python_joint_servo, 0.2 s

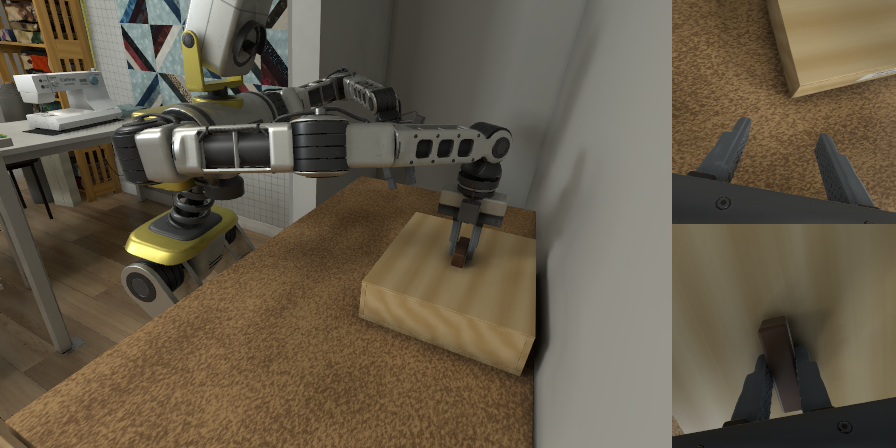R joints 99 1 -103 41 -74 88 -41, 580 -40 897, 0 0 -100, 99 -17 0, 22. L joints 119 66 -111 126 90 -62 25, 426 198 934, 38 -27 -88, -58 -82 0, 61. Torso joints 313. Base. Camera 513 -694 1241, -25 86 -44, 95 30 5
right.servo_j([1.727, 0.012, -1.801, 0.718, -1.300, 1.543, -0.718])
right.gripper.move(0.022)
left.servo_j([2.071, 1.148, -1.945, 2.195, 1.578, -1.080, 0.443])
left.gripper.move(0.061)
torso.move(0.313)
base.move(0.000, 0.000, 0.000)

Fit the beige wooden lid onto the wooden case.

right.servo_j([1.726, 0.013, -1.801, 0.721, -1.301, 1.542, -0.716])
right.gripper.move(0.000)
